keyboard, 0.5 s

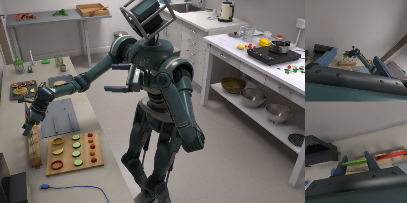R -607 798 1062, -56 80 -24, -39 1 92, 51. L -159 473 971, -99 7 16, 13 -32 94, 110. Base. Camera 1804, 0 51 86, 100 0 0

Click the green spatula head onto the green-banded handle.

R> f5 w1 z16
